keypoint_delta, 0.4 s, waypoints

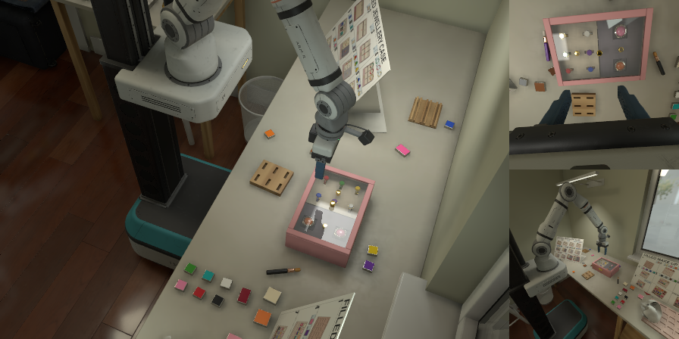R 170 1053 809, 0 100 1, -39 1 -92, 70. Base. Camera 1279, 0 80 60, 100 0 0

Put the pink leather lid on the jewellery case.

done
